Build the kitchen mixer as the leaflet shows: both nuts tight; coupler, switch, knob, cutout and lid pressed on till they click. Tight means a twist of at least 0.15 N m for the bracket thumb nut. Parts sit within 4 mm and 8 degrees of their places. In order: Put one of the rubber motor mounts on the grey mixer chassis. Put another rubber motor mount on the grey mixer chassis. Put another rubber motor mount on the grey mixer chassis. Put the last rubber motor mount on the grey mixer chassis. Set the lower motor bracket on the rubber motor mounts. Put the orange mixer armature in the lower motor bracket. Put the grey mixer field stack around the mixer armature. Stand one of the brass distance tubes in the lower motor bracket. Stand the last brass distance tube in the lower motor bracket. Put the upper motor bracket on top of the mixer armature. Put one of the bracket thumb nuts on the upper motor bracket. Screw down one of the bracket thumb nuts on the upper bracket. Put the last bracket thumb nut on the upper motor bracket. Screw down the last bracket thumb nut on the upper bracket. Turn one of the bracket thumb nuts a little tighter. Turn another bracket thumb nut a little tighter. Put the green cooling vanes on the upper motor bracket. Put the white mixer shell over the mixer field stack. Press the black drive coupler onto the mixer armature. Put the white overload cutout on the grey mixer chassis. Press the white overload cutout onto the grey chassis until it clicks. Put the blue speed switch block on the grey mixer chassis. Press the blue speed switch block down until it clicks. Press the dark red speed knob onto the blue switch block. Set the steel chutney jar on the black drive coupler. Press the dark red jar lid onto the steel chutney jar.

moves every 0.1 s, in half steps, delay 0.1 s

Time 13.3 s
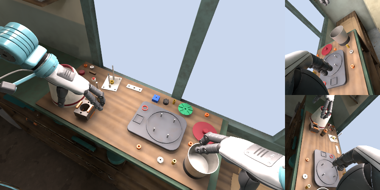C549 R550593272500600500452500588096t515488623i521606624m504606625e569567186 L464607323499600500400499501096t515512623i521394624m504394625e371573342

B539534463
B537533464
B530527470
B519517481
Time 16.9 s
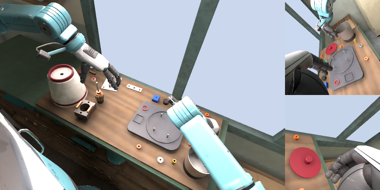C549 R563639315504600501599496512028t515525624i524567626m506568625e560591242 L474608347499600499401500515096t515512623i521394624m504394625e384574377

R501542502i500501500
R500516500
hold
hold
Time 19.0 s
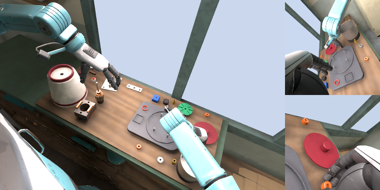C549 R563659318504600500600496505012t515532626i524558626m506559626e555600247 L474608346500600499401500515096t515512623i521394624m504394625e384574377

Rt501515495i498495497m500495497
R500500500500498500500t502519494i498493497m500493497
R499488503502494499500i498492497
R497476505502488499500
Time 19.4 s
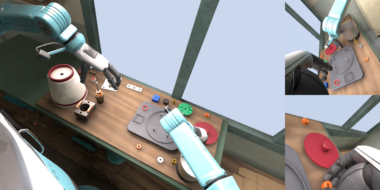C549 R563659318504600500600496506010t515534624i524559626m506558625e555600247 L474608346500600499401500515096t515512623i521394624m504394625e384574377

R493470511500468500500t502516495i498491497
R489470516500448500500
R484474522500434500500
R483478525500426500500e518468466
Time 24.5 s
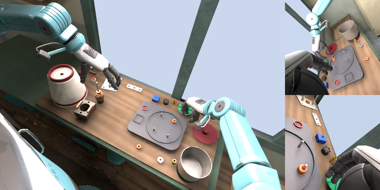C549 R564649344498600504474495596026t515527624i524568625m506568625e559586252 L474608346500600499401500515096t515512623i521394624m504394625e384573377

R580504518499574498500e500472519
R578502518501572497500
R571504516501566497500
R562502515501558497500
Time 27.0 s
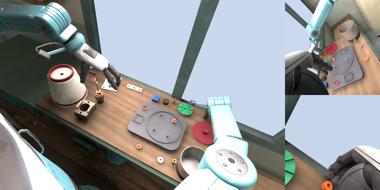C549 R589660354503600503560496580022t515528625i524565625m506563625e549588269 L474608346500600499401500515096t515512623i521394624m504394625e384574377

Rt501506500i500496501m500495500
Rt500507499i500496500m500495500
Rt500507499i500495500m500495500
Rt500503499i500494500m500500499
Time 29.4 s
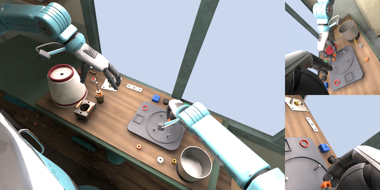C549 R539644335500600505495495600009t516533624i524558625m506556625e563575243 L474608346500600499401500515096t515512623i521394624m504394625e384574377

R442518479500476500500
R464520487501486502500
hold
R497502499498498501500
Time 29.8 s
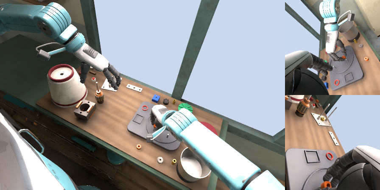C549 R526646330499600505477495597009t515533624i524558625m506556625e563576243 L474608347500600499401500515096t515512623i521394624m504394625e384574377

hold
hold
R500504500502500499500
R501506502
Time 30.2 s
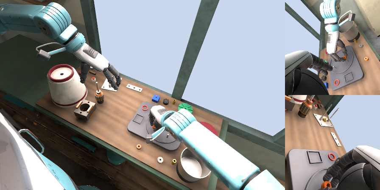C549 R526647330499600504477496597009t515533624i524558625m506556625e563576243 L474608347500600499401500515096t515512623i521394624m504394625e384574377

R501506502503500501500e500500500
R501504502e500498500
R500506500e500502500
R499510498e499504503
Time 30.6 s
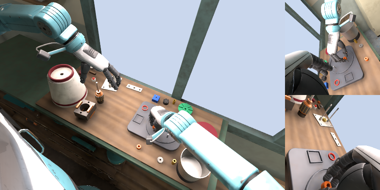C549 R526648330499600506477494597009t515533624i524558625m506556625e563576243 L474608347500600499401500515096t515512623i521394624m504394625e384573377

hold
hold
hold
R500514500
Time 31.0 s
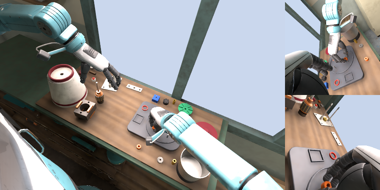C549 R526649330499600505477494597009t515533624i524558625m506556625e563577243 L474608346500600499401500515096t515512623i521394624m504394625e384573377

R500526500
R500528500
R500520500
Rt499517495i498491497m500492497
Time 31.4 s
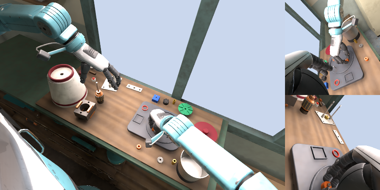C549 R526653330499600505477494597009t515533624i524558625m506556625e563579243 L474608347499600499401500515096t515512623i521394624m504394625e384574377

hold
R500502500
hold
hold
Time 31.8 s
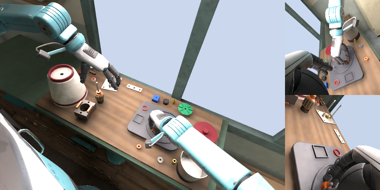C549 R526654330499600506477494597009t514533625i524557625m507557626e562580244 L474608346500600499401500515096t515512623i521394624m504394625e384573377

hold
Li501500500
Li502500500m501500500
Lm502500500
Li502500500
Rt501517494i498492497m499491496
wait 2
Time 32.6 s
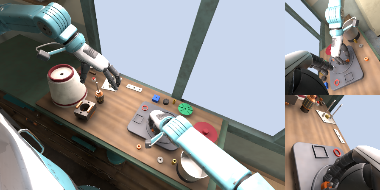C549 R526654330499600506477494597009t514533625i524557625m507557626e562580244 L474608346500600499401500515096t515512623i524395624m506394625e384574377

hold
Rt501509498i499496499m500496498 L516520486t500495501i500508501m500506500
Rt500500501i501500500m501500500 L535544472t500490501i500514501m500511500
Rt500499500i500501500m500501500 L554566459499498498500t500489501i500514501m500512500
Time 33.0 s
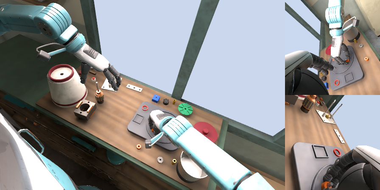C549 R526654330499600506477494597010t514532625i524558625m506557626e562580244 L476610345499600499401500515096t515509624i524400625m506397625e388576378

R502498499t500499500i500502500m500502500 L566578451501498496500t500487500i500511500m500512500
R506478498t500498500i499502500m499502500 L570586445t500488500i500511500m500512500
R513450494t500497500i500503500m500503500 L572586442501498496500t500488500i500511500m500512500
R538424481499498498500t500495499i500506499m500507499 L572586442t500487500i500511500m500512500
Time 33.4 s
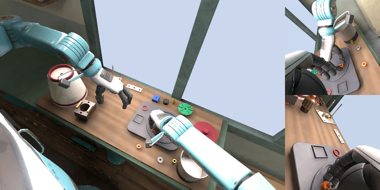C549 R526652330499600505477495597014t515531625i524560626m506559626e563579243 L487624336501600499401501514069t515496624i524414626m506411625e401584376

R566412465t500498499 L570586443501498496500t500489500i500512500m500512500
R583406458497496499500i500503500m500504499 L565578449t500490500i500511500m500512500e566552463
R589404456496496501500 L557568456501498496500t500491500i500506500m500510500e556542465
R590400455496496501500 L545554464t500492500i500504500m500505500
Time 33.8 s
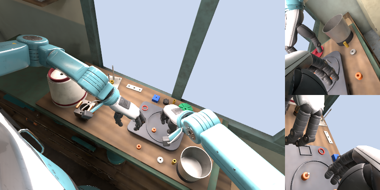C549 R540633322500600504475496597023t514528624i524566625m506566625e565565228 L503643323503600499401503513037t515481624i524430626m506427625e419598368

R590400453496496499500 L533544472t500497500m500503500
R590400453496496499500 L518524485m500501500
R590402455496496499500 L507510496t500497499i500503499m500503499
R587406456 Lt500498500i500500499m500501500
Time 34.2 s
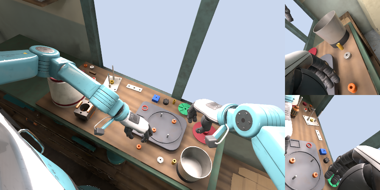C549 R556615314500600502473498596023t515528624i524565625m506566625e564561219 L509651318504600500401504512029t515476624i524432626m506431625e423602364

R579414459497496499500e497476484
R568426465497496499500 Li500499500
R553442474
R531466485498498501500
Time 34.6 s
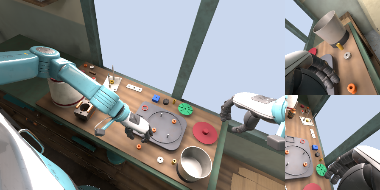C549 R573597305500600501470499595023t515528624i524565625m506566625e563557215 L509651318504600500401504512027t515474624i524432625m506432625e423602364

hold
hold
hold
L505518484
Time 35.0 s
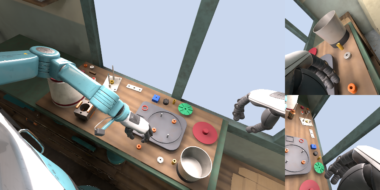C549 R577593303500600500469500595023t515528624i524565625m506566625e563556215 L509651318504600500401504512027t515474624i524432625m506432625e423602364

L511536471499500498500
L508542474
L503536489
L501522496
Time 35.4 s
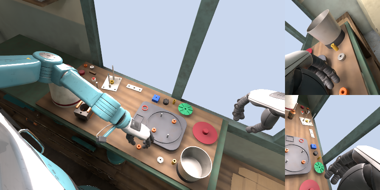C549 R577593303500600500469500595023t515528624i524565625m506566625e563556215 L511657314505600499401505512027t515474624i524432625m506432625e425606361

hold
L500502500
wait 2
Lt500495500i500504501m500505500
hold
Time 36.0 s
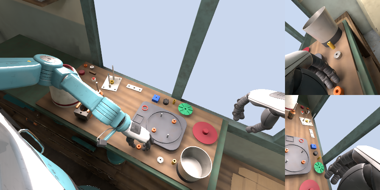C549 R577593303500600500469500595023t515528624i524565625m506566625e563556215 L511659314505600499401505512027t515474624i524432625m506432625e425608360

Lt500495500i500505500m501505500
Lt500495500i500507500m501505500
Lt500495500i500507500m500505500
Lt500494500i500506500m500505500
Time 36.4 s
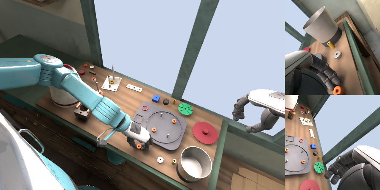C549 R577593303500600500469500595023t515528624i524565625m506566625e563556215 L511659314505600499401505512017t515470625i524438626m507438625e425608360

Lt500499499i500502499m500506499
Lt500495498i499504499m500502499
Lt501488496i499506498m499504498
Lt501483495i498508497m499505497
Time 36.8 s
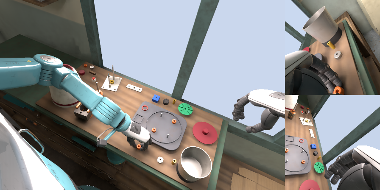C549 R577593303500600500469500595023t515528624i524565625m506566625e563556215 L511659314505600499401505512012t515469625i524442626m507442626e425608360

L500494500t501487497i499506498m500504498
L501480502i498507498m500504498
L508462510
L518444523t501488496i498508497
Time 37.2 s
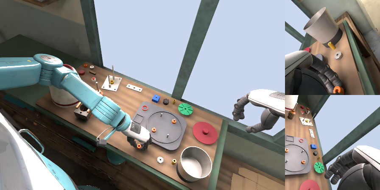C549 R577593303500600500469500595023t515528624i524565625m506566625e563556215 L511658314505600499401505512010t515467625i524442626m506442625e425607360

L535442543t501487496m500505498
L551452563e524450515
L560466579501498502500t502486496
L564478586m499505497
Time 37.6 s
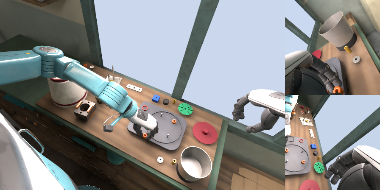C549 R577593303500600500469500595023t515528624i524565625m506566625e563556215 L517647322505600499401505512010t515467625i524442626m507442625e428599363

L561490583t502485495i498509497m499506497
L554498579t502484495m499507497
L544506568
L533512554
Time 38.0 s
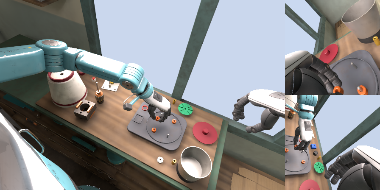C549 R577593303500600500469500595023t515528624i524565625m506566625e563556215 L530645339504600499401504512010t515467624i524442626m506442625e435594363

L520512535
L507508515
L501502504
hold
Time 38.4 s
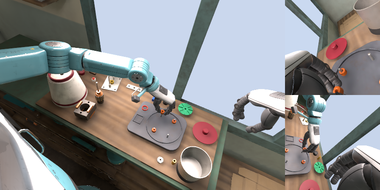C549 R577593303500600500469500595023t515528624i524565625m506566625e563556215 L535647347504600499401504512009t515467624i524442626m506443625e438593360

hold
L500504500499498498500
L499508503499500496500
L499512503499500496500
L500512500
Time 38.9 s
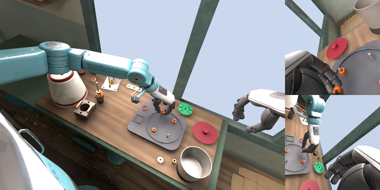C549 R577593303500600500469500595023t515528624i524565625m506566625e563556215 L535647348505600499401505511009t515467624i524442626m506443625e437594361

hold
hold
L500502500
hold
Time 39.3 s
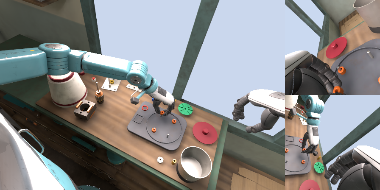C549 R577593303500600500469500595023t515528624i524565625m506566625e563556215 L535649348506600499401506511009t515467624i524442626m506443625e437595360

hold
L500516500
L500530500
L500530500
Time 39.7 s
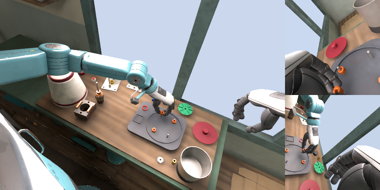C549 R577593303500600500469500595023t515528624i524565625m506566625e563556215 L534650348506600499401506511009t515467624i524442626m506443625e437596360

L501518502
L500510500
hold
hold
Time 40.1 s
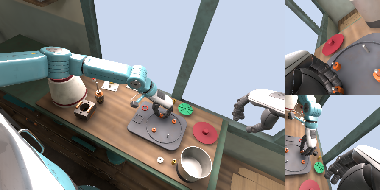C549 R577593303500600500469500595023t515528624i524565625m506566625e563556215 L534654348506600499401506511009t515467624i524442626m506443625e437598359

Lt501492498i499505499m500503499
Lt500501500i500501500m500501500
L500500500i500499500m500499500
L500496500t500502500i500498500m500498500e501490504
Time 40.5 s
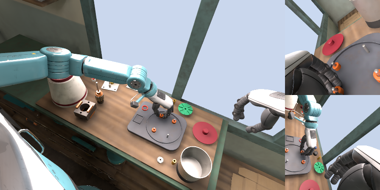C549 R577593303500600500469500595023t515528624i524565625m506566625e563556215 L535654348506600499401506511011t515468625i524441626m506442625e437598359

L500476500t500502500i500498500m500498500
L499450503t500502500i500497500m500497500
L495418504498498501500t500506500i500492500m500492500
L487398511498492501500t500505500i500493499
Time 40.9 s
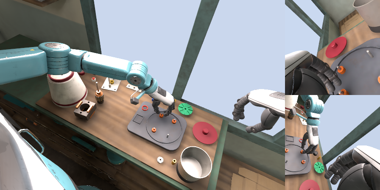C549 R577593303500600500469500595023t515528624i524565625m506566625e563556215 L534644348506600499401506510019t515471625i524437626m506438625e436593362

L455412536500476500500t500503500
L419444561501458502500m501498500e420472552
L399476576498448501500e403486549
L394494582498446501500
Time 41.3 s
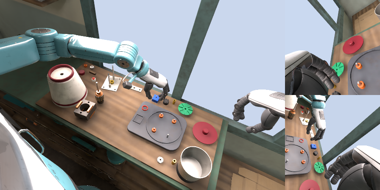C549 R577593303500600500469500595023t515528624i524565625m506566625e563556215 L523631357506600500401506490027t515474625i524432625m506432625e427587369

L392502582499444503500
L392504582501444502500
L392504582501444502500
L392506582499444503500e416494507
